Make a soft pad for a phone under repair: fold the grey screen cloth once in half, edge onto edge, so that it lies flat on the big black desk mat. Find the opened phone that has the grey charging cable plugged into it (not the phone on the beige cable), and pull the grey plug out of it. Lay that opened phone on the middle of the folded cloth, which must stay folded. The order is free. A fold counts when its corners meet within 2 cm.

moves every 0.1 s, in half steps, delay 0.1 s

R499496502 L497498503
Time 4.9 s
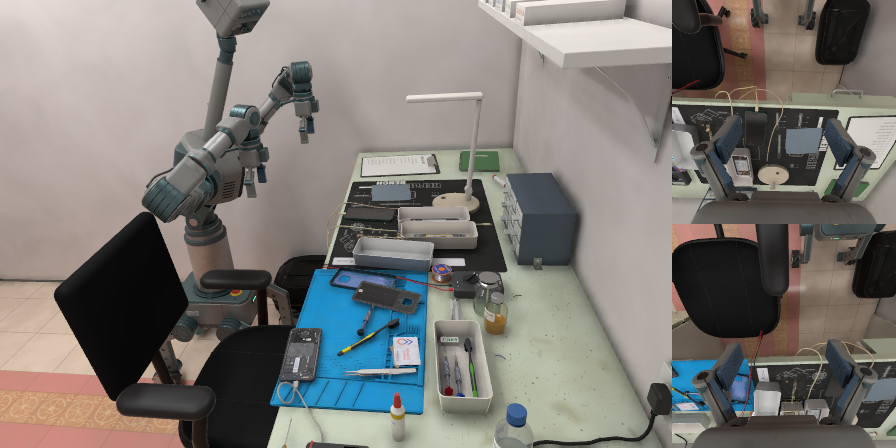C528 R425634578500600500514500599096e379610521 L460620648500600500514500599096e443584724

B502498500
B507495500
R499498502 B510493500
B507495500
B509497500
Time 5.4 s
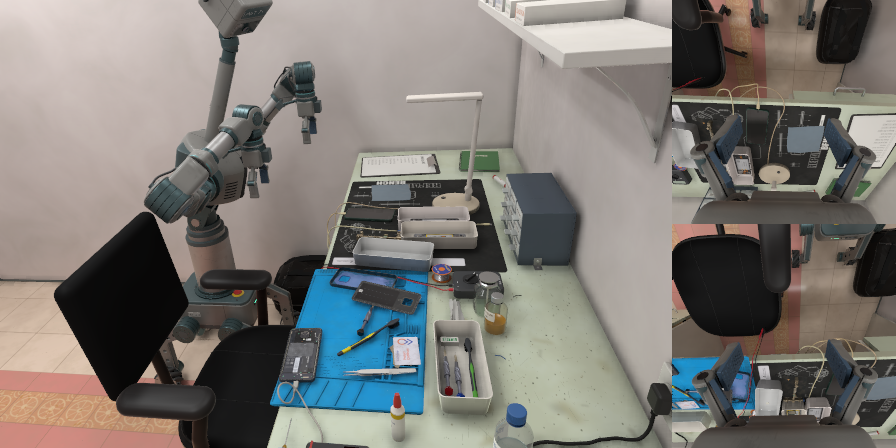C528 R428635576500600500514500599096e381611518 L463620646499600501514500599096e445584722

B520498499
B535497499
B547496499
B554494498
B555494498
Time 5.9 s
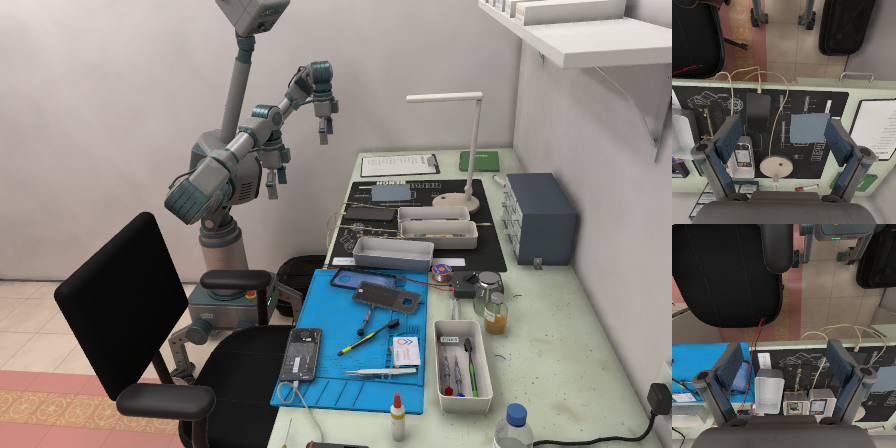C528 R445635572500600500515500599096e395610515 L479621641499600500514500599096e459584718

B551494499
B544495499
L496496505 B532497499
B516499500
hold
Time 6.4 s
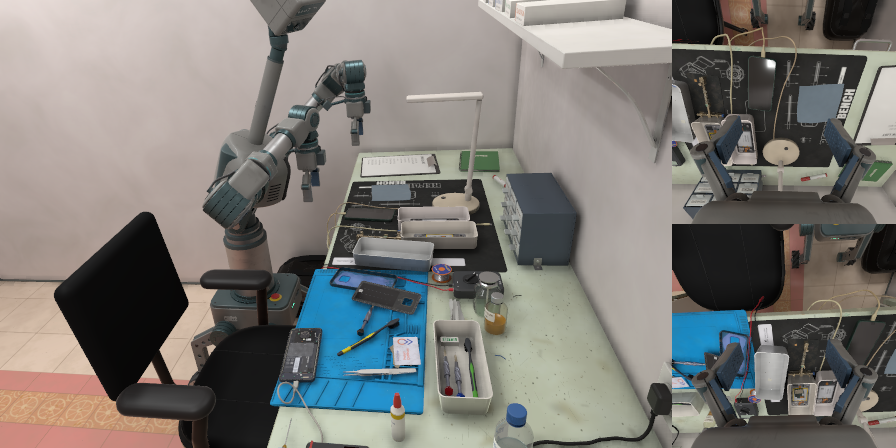C528 R468635564499600500515500599096e419610508 L503621634499600501515499599096e485584711

hold
hold
hold
hold
hold
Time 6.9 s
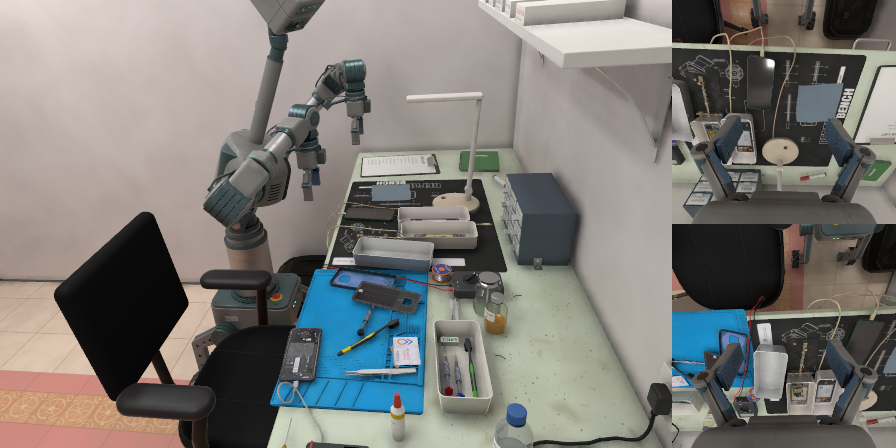C528 R467634565500600500515500599096e420610508 L502620635499600501514500599096e485584711

hold
hold
R499498504500502500500 L500498503500498500500
R504500514500512500500 L504502511500488500500
R510502526502526501500e531498507 L510508519500474500500
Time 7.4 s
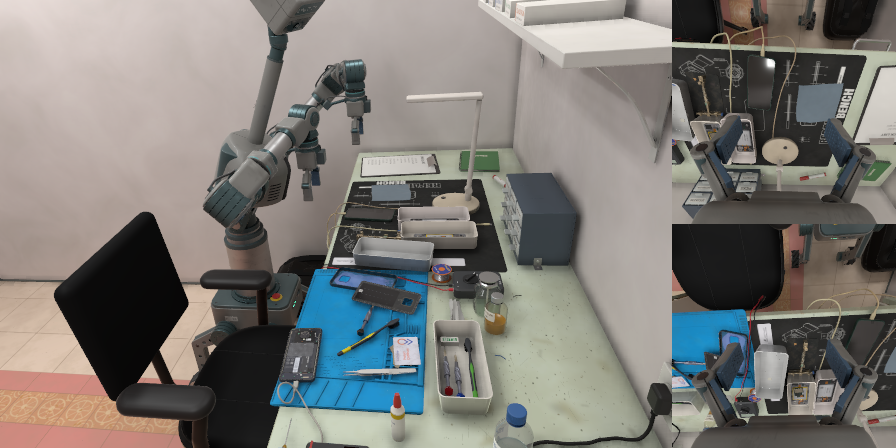C528 R467635565500600500517500599096e420610508 L502620635499600501513499599096e485584710

R517504542503542503500e548500511 L521516531500456497500
R522508555503554503500e550488518 L528522538500442497500
R523510560503560503500e542476524 L529524544501438498500
R523510563503562503500e545480524 L529522544501436498500
R525508562504564501500e549488525 L530522543501436498500e504512524
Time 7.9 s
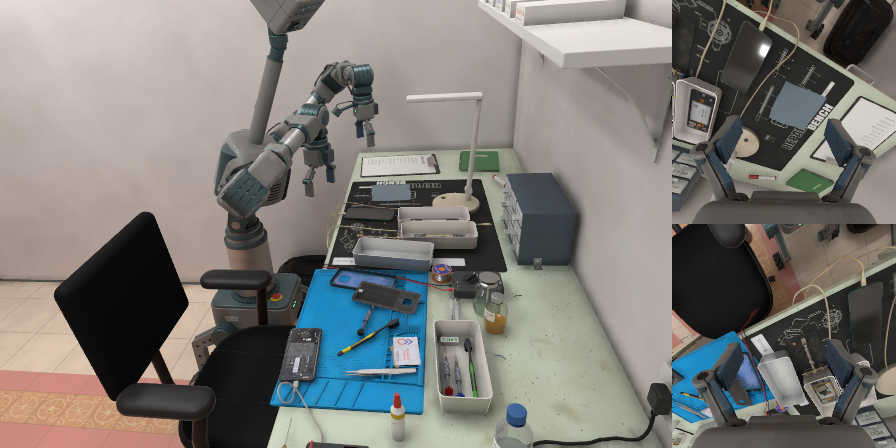C528 R472637577498600503554499584096e430607512 L508626643500600501471499596096e484584718

R525510562504564501500e542484527 L531522541501436496500e514522524
R526510563504562501500 L531526541503436497500e509518520
R528510564504562501500e549488532 L530524540501436498500e500506518
R526510566504564501500 L528522536500436497500e507514516
R528512570506564502500 L527522533501436496500e513522516
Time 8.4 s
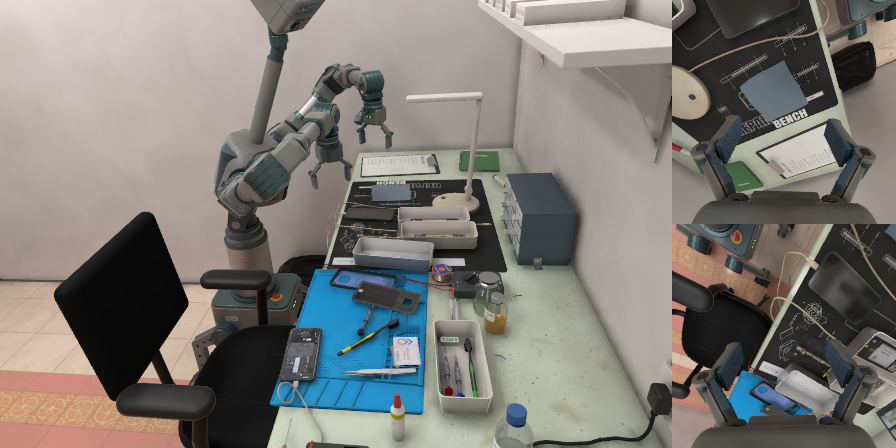C528 R480641596499600507595499532096e443601521 L518634655501600504417499555096e484587725

R530512574504562501500e557494544 L529524531501436498500
R532512575506562499500 L530524530501436498500
R533514576508562494500 L527524527503436500500
R532514578510562488500 L524522525506438502500
R533514579510562485500e536480558 L523522522505438504500
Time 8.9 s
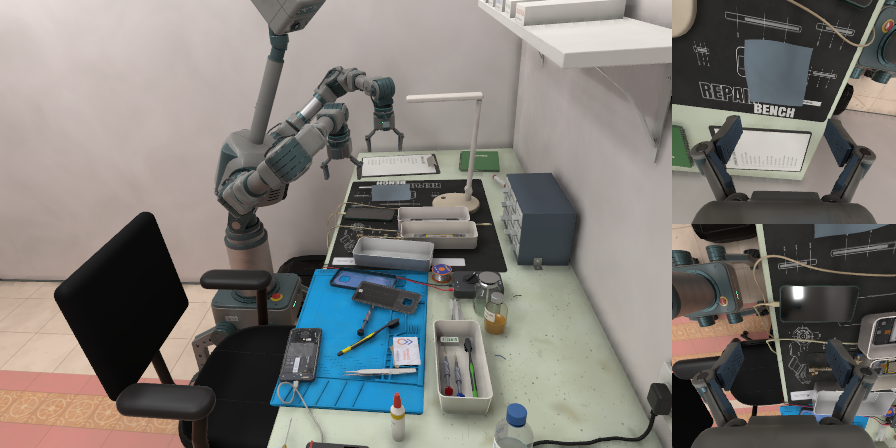C528 R488645614503599511598499479096e456596534 L525641662499600506400499502096e485590729

R536514582509562486497e542486563 L526524519505436504497
R538516586511562486500e537480574 L526524516506436505500e521522487
R540516587511562486496e532474583 L525524513507436504500e523524485
R539514589510560485500e539488591 L524524512506436502500
R539514589510560485500e538494599 L521524509505438504500
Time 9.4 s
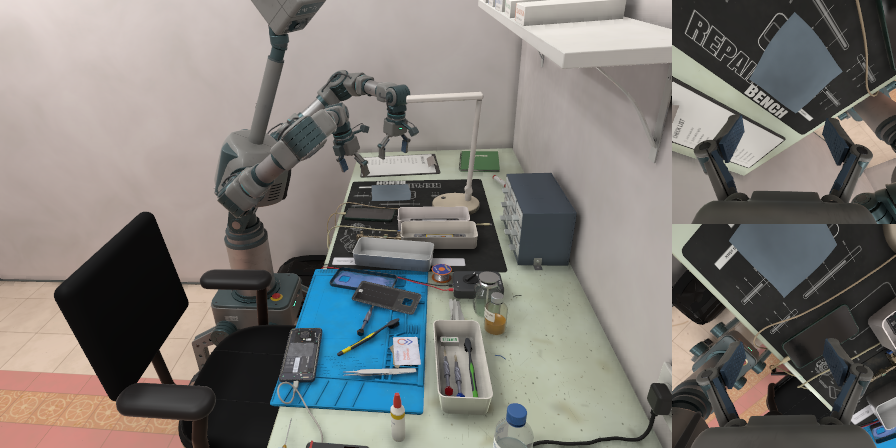C528 R499651640523597511564494423092e465589554 L533649667489599508421497439093e489593726

R539516589510560485500 L522524508505438504500
R539514589510560485500 L525522507506436502497
R538514586510560485500e520506615 L522522508505436504500e520526488
R536512582509558486500e523524607 L522522508505440504500e522532495
R530510564507546488500 L519518505503452503500
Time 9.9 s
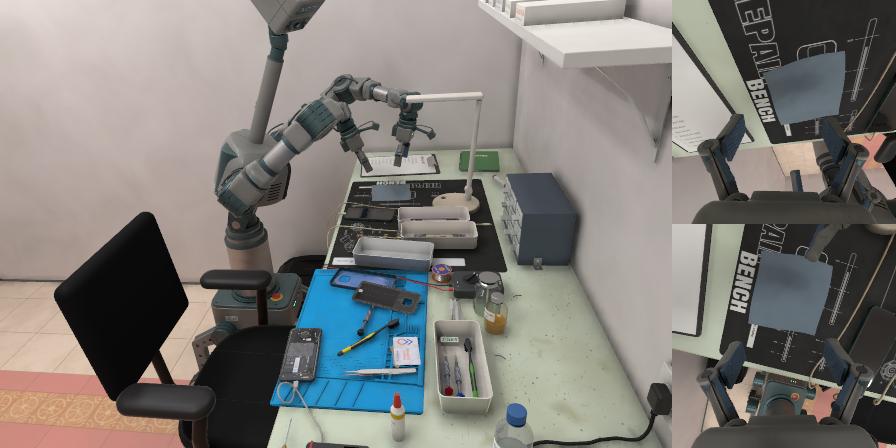C528 R509657665538592501511496401092e471587585 L540656670481598504471498404090e492597724

R519506544505532491500 L512510502503468500500
R508498519504516495500 L501502498503484500500
R503496503503504497500
R501496496
hold
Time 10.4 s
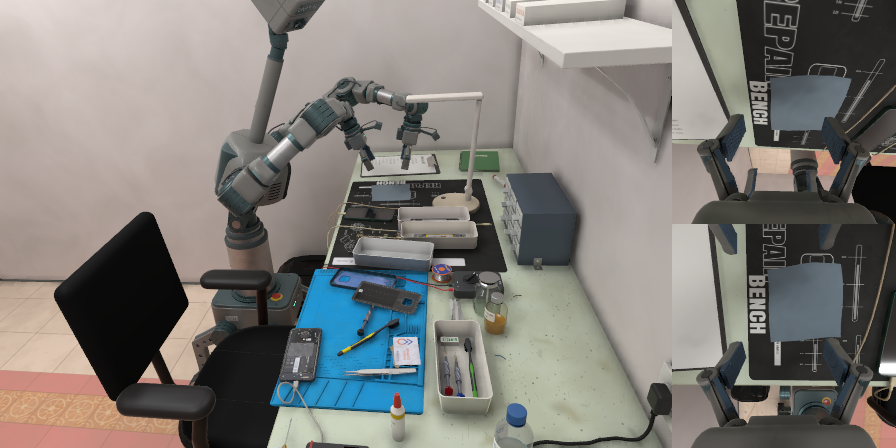C528 R513659674542591496491500400092e473590599 L543659671479598502491500400090e494600723

hold
hold
R497494497 L497494500
R497492497 L496494499
hold
hold
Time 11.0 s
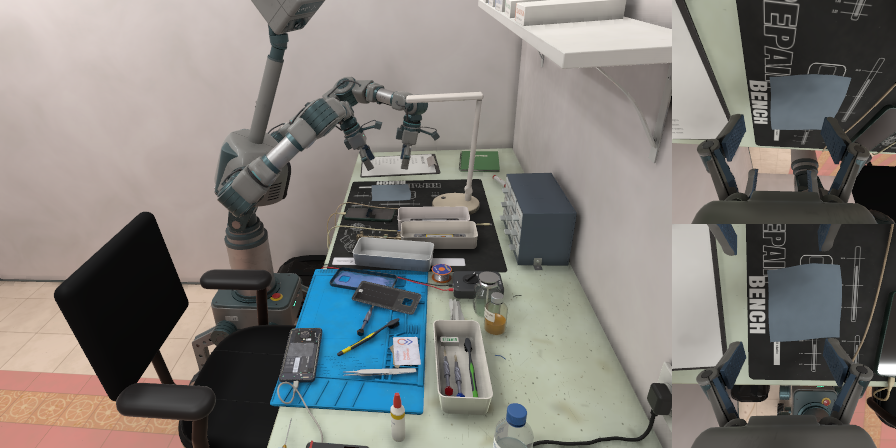C528 R513658673542591496491500400092e472589599 L543658671479598502491500400090e494600724

L498496499
hold
R497502500500500500487 L497500500500500500489
R500510503 L495510503
R502524507498500499465 L496522507500498500464
R504538514 L497536513497498500500
R506546518497498500460 L496544517497498500467
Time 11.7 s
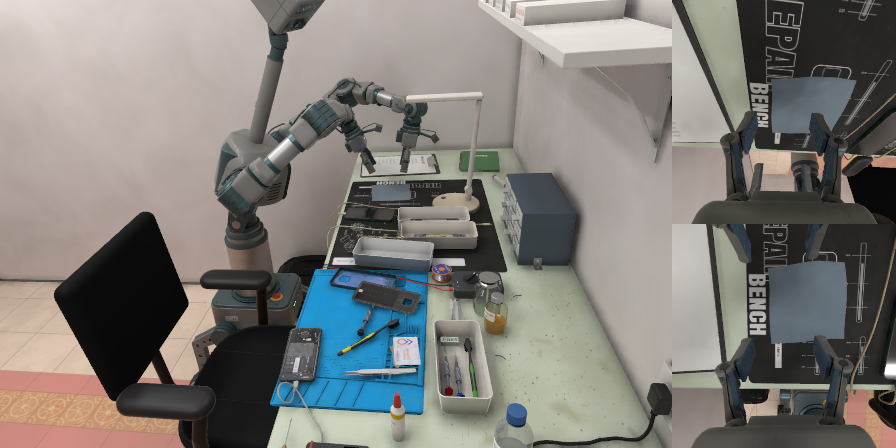C528 R513662675542591496491499400063e473591600 L542662672479598501492499400055e494601725

R506548518 L496546517
R503544515498498499483 L497540513498500499478
R501536508 L498532509498500499500
R499528504500500500500 L497528503
R500528500 L497526500
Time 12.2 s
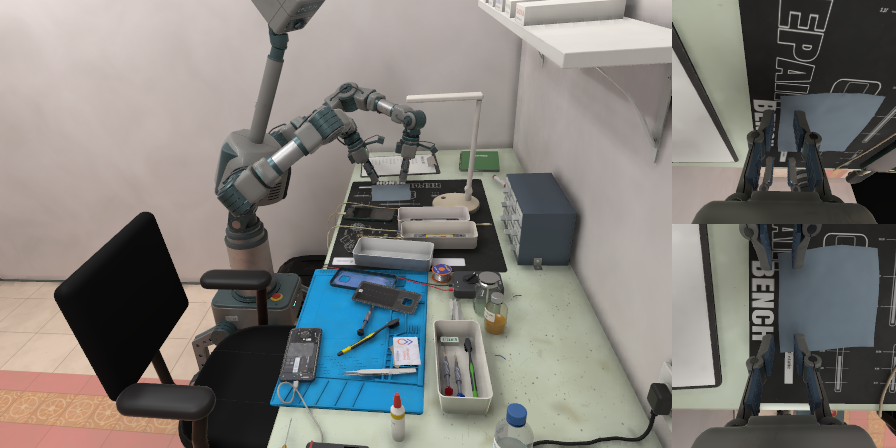C528 R515675679542591494492497400024e476597607 L542674676479598499492497400024e495606730

R498522499 L496522499
R497510497 L496510499
R497504497
L498502499
hold
R497504497500500500495 L498502499499500502495
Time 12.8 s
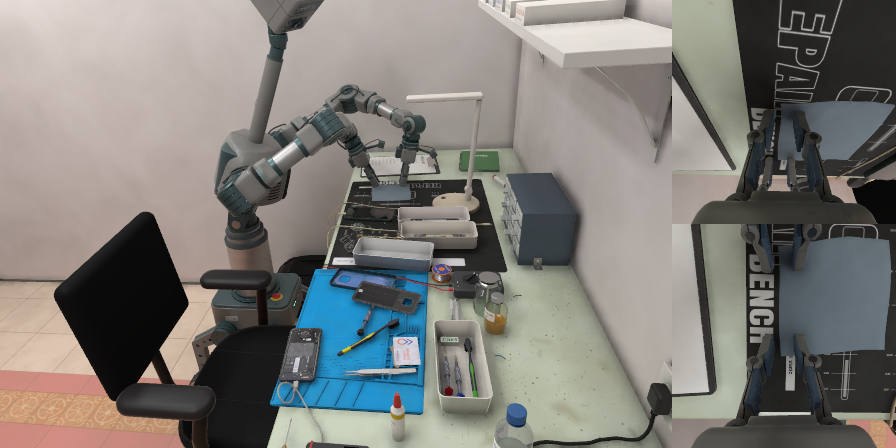C528 R515678679542590494492497400024e477600608 L542678676480598499493497400024e496608731

R497502497
R498502499499500502489 L498502499500500500489
hold
hold
hold
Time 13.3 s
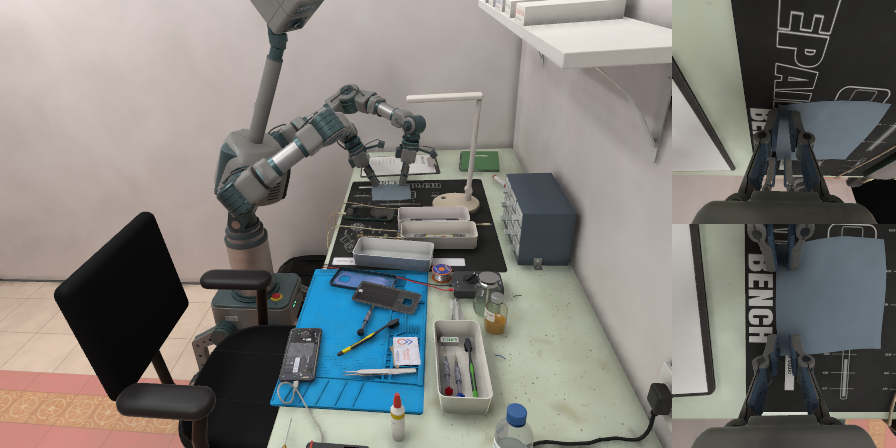C528 R515678679542590494492497400013e477600609 L542678676479598499493497400013e496608731

R498502499502500501495 L497502500502500501495
hold
R499502502
hold
R499502502500500500495
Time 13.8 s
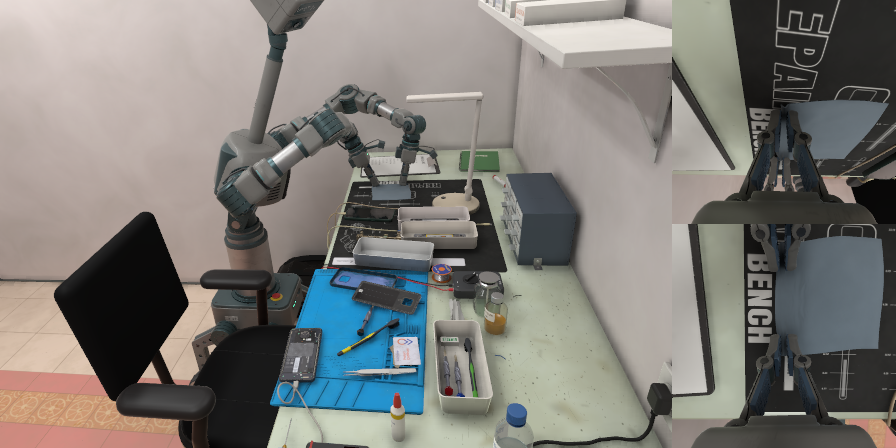C528 R515678679542591494492497400006e477600608 L542678676479598499493497400006e496608731

L499504502
hold
hold
hold
hold
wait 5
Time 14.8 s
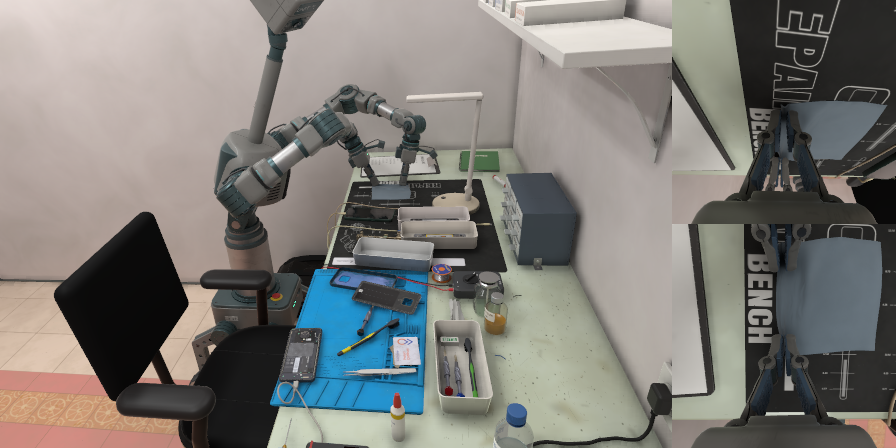C528 R515678679542590493492496400002e477600609 L542678676479598499493497400006e496608731

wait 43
R498490496508500499500 L498492499508500499500
R496478492517500498500 L498478493516500500500
R497464482523500498500 L497464482520500498495
R495456475525500497500 L493456474524500496500e511486442
R494458467527500499500e498482423 L492458465528500497500e512492432
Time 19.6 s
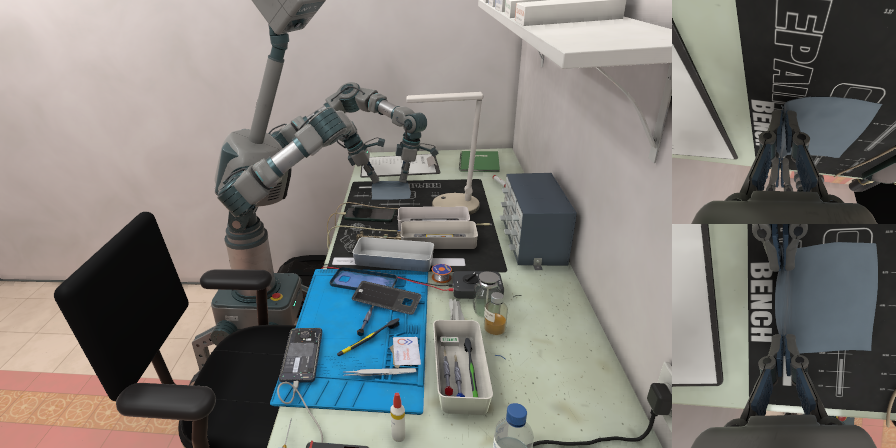C528 R515673677543590505492509401002e477597601 L542673674480597510493509401002e496605725

R495466459527498499500 L494464457527500499500
R494472451525498497500 L493472448525500497500
R493478445525500497500 L492480444525500497500
R494488444525500497500 L493490442527500499500
R496500445524500499500 L493498442527500499500
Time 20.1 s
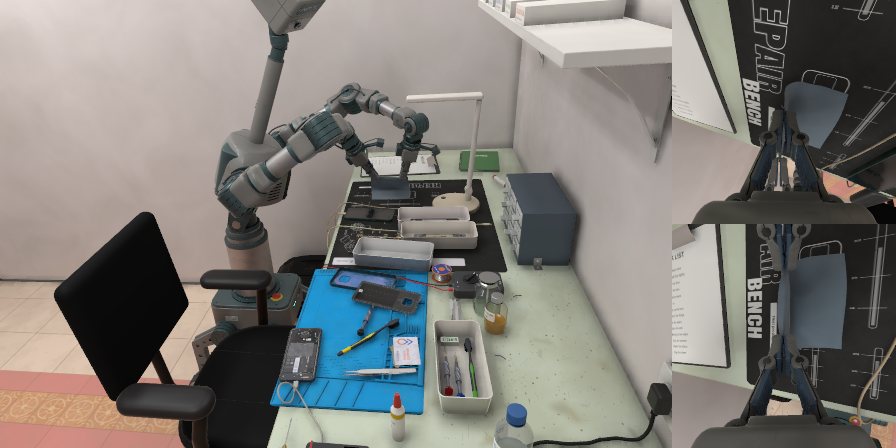C528 R514665664545585528493534406002e475593577 L541665661482592534493533406002e498602705

R496510448524500499500 L495510447525500497500
R496518455525500497500 L494518454525500497500
R496526463527500499500e497546428 L495526462527500496500
R497532469525500497500 L494530469527500496500
R497532479523500498500 L494530479523500498500
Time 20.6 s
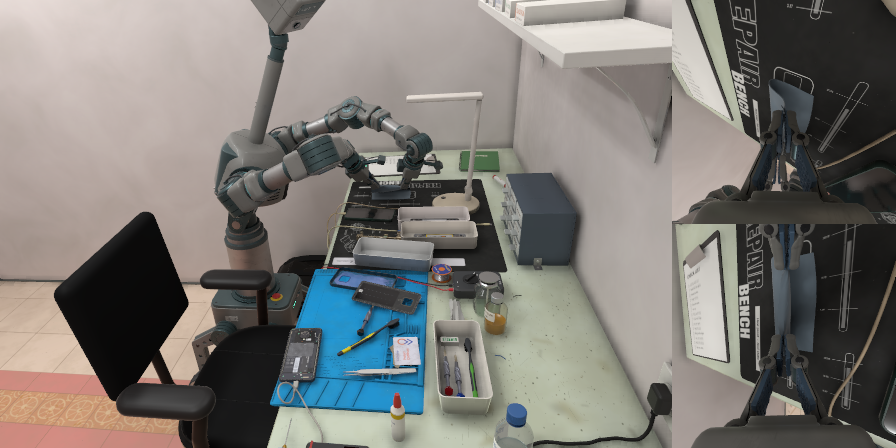C528 R513670652546575547494556417002e473601553 L540670647483581556494556417002e499609680

R496526489517500498500 L497526487517502498500
R498514496508500499500 L498514496
hold
hold
hold
